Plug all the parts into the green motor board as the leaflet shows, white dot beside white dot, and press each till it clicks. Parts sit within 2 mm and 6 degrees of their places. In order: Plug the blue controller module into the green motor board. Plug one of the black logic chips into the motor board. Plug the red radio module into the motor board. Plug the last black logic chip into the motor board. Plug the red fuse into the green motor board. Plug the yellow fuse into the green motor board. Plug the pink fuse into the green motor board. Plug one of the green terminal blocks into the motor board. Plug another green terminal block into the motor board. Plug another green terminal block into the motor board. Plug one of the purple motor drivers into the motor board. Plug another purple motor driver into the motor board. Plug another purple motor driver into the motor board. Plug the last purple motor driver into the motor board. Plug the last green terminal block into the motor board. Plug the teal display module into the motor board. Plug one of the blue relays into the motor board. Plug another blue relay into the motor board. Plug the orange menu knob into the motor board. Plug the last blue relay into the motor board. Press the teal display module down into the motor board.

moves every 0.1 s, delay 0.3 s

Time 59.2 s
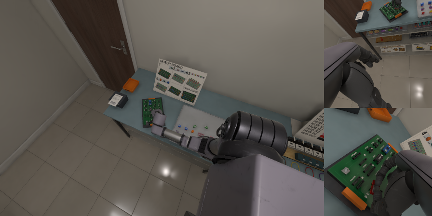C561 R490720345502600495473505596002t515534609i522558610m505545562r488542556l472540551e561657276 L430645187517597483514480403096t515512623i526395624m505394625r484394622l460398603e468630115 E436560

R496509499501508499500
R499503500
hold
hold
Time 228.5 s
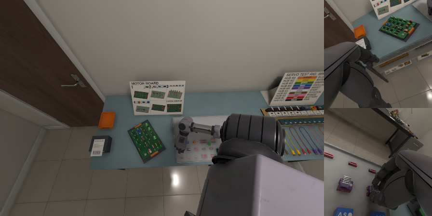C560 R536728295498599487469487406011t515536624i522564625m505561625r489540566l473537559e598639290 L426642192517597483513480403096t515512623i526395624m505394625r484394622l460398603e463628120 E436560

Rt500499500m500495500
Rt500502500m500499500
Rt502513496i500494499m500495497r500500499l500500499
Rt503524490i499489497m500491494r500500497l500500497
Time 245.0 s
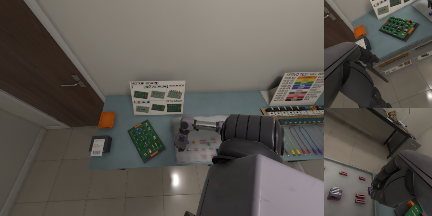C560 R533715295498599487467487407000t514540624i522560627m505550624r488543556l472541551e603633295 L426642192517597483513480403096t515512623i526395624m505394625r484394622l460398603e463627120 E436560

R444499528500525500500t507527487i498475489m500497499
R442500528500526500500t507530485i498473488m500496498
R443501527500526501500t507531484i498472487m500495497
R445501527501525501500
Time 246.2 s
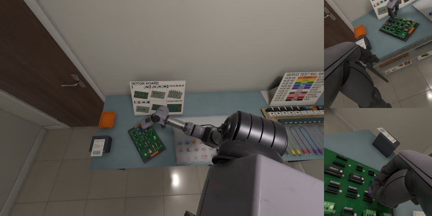C560 R471714326488599493405487473000t514540624i522560627m505549624r488543556l472541551e564651294 L426642192517597482513480403096t515512623i526395624m505394625r484394622l460398603e463628120 E436560

R500501500501500500500
hold
hold
R502506501497500505500
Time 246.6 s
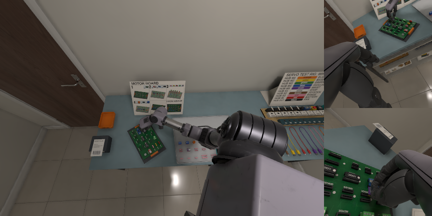C560 R468717327488599494403487478000t514540624i522560627m505549624r488543556l472541551e560652292 L426642192517597483513480403096t515512623i526395624m505394625r484394622l460398603e463628120 E436560

R504511501493501509500
R504512502m500497499
R501511501498501503500
R499508499
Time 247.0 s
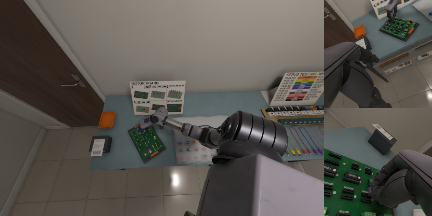C560 R468718327485599493404484479000t514540624i522560627m505550623r488543556l472541551e561652293 L426642192517597483513480403096t515512623i526395624m505394625r484394622l460398603e463628120 E436560

R500507499
R500507500
R499508500
R501510500t508531485i498471486m500498500
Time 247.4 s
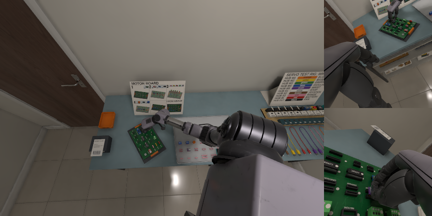C560 R468722327479597489405477481000t514540624i522560627m505550624r488543556l472541551e561651295 L426642192517597483513480403096t515512623i526395624m505394625r484394622l460398603e463628120 E436560

R501512500
R501512499500500499500t505531484i498477491m500490494
R501511499
R501507499
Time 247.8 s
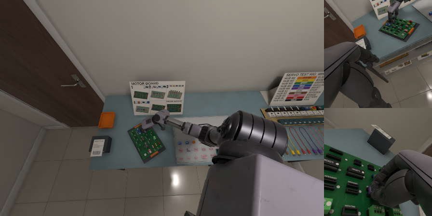C560 R468724327478597489405476481000t514540624i522560627m505549623r488543556l472541551e560651295 L426642192517597483513480403096t515512623i526395624m505394625r484394622l460398603e463628120 E436560

R500502499
R500499499
R499497500
hold
R499498500t505527487i498477491m500493496
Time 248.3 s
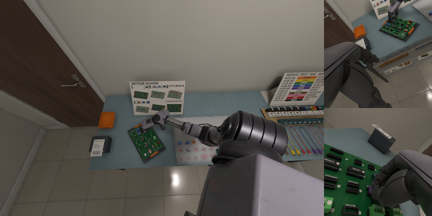C560 R469724327479597489405477481000t514541623i522561627m505548622r488543556l472541551e561651295 L426642192517597483513480403096t515512623i526395624m505394625r484394622l460398603e463628120 E436560

Rt506530485i498475490m500492495
hold
Rt504524489i498480493m500493496
R499499500t501509497i499493498m500498499
R499500500t500499500i500501500m500501500
hold
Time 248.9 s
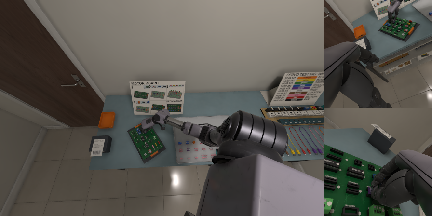C560 R468723327479597489405477481000t514540624i522561627m505548623r488543556l472541551e561651295 L426642192517597483513480403096t515512623i526395624m505394625r484394622l460398603e463627120 E436560

R500498500i500501500m500501500
R500494499t500500499i500501500m500502500
R500490499t500498499i500503499m500504500
R500487500t500494500i500504499m500510501r500499503l500499502
R501486500t501491501i500503499m500512502r500498506l501498505
R501490500t501494501i500500499r500497507l501497505
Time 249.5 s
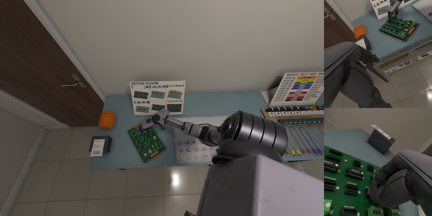C560 R468723328479597489405477481003t514538624i522563628m505549623r488543556l472541551e561651295 L426642192517597483513480403096t515512623i526395624m505394625r484394622l460398603e463628120 E436560

Ri500498499r500499506l500498506
Ri500498499r500500504
Rr500500503l500500503
R501499500500499500500t500499500i500501500m500502501
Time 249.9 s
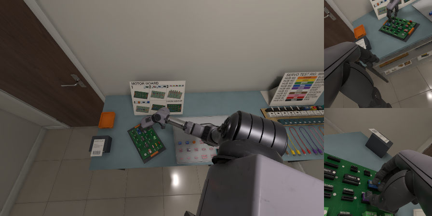C560 R468717327479597489405477481017t514531624i522566626m505560624r488541560l473539554e564651295 L426642192517597483513480403096t515512623i526395624m505394625r484394622l460398603e463628120 E436560

R508493497500496500500t500497500i500503500m500504501
R519488493500493499500
R535491487501488499500
R549497482501482499500
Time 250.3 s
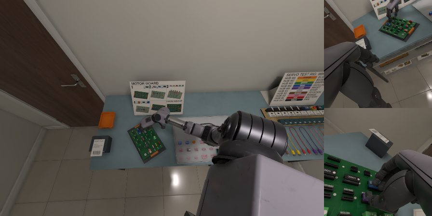C560 R469717327479597489405477480019t515530624i522564625m505563625r489540566l473537559e564651295 L426642192517597483513480403096t515512623i526395624m505394625r484394622l460398603e463628120 E436560

R555501479501479499500
R556501479501478498500
R557500478501478498500
R559500478501478499500
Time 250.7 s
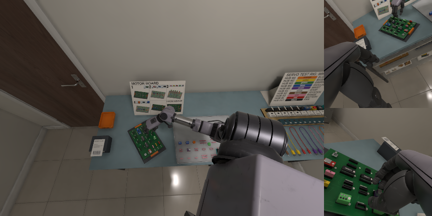C560 R479713323482598487408478467024t515527624i522567625m505566626r489540566l473537559e577647299 L426642192517597483513480403096t515512623i526395624m505394625r484394622l460398603e463627119 E436560

R560500478501478499500
R558501478501478499500
R558501477501478499500
R559501477502477500500
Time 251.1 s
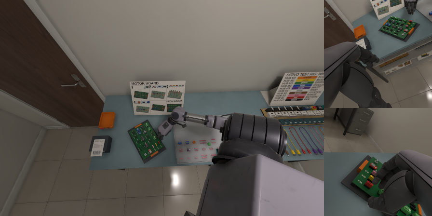C560 R503713314488598485422482440025t515527624i522567625m505566626r489540566l473537559e593637303 L426642192517597483513480403096t515512623i526395624m505394625r484394622l460398603e463627119 E436560

R559504478502478500500
R554508480501480499500
R541512484501484499500
R526515489501489500500
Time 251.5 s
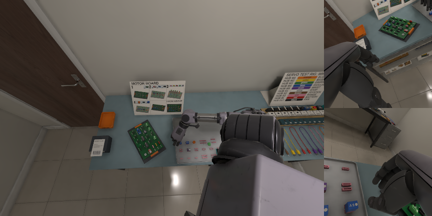C560 R531713303494599485449485416025t515527624i522567625m505566626r489540566l473537559e606625306 L426642192517597483513480403096t515512623i526395624m505394625r484394622l460398603e463627119 E436560

R512519495
R504519499
R500512500
hold
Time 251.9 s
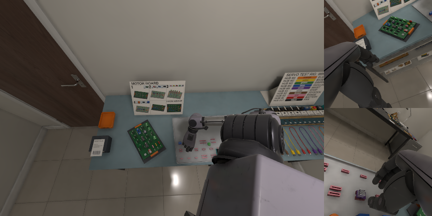C560 R549718296497599487470486406025t515527624i522567625m505566626r489540566l473537559e611622302 L426642192517597483513480403096t515512623i526395624m505394625r484394622l460398603e463627120 E436560

hold
hold
R500502497
R500504495
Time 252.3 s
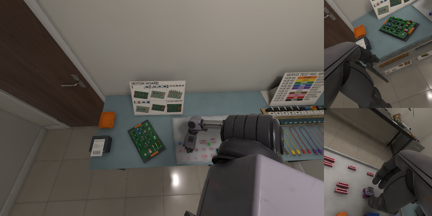C560 R550723295498599486471486405025t515527624i522567625m505566626r489540566l473537559e609627297 L426642192517597483513480403096t515512623i526395624m505394625r484394622l460398603e463628120 E436560

R500508495500501500500
R500511499
R500509500
R499505500
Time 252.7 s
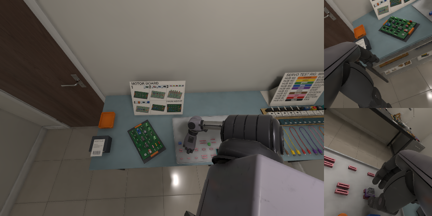C560 R550724294498599487471487405025t515527624i522567625m505566626r489540566l473537559e609628296 L426642192517597483513480403096t515512623i526395624m505394625r484394622l460398603e463628120 E436560

hold
hold
hold
Rt500505500i500496500m500495500
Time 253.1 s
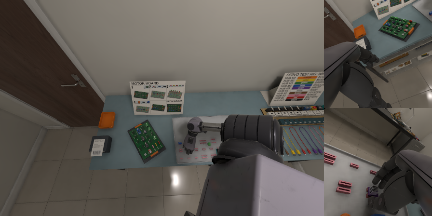C560 R550727294498599487470487406025t515527624i522567625m505566626r489540566l473537559e607630294 L426642192517597483513480403096t515512623i526395624m505394625r484394622l460398603e463628120 E436560

Rt500506500i500495500m500494500
Ri500495500m500494500
Rt500505500i499495500m500494499
Rt500504500i499495500m500494500
Rt500504500i499494500m500494500
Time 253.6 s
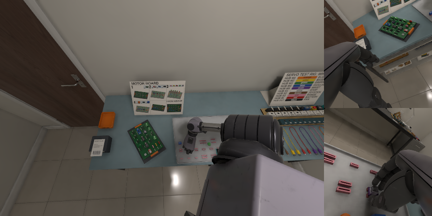C560 R550728294498599487470487406016t515531624i522563625m505562626r489540566l473537559e607631293 L426642192517597483513480403096t515512623i526395624m505394625r484394622l460398603e463628120 E436560

Rt500505500i500499500m500495500
Rt501501499i500497499m500499499
Rt502513495i499491497m500495497r500500499l500500499
Rt503524489i499484494m500490494r500500497l500500497
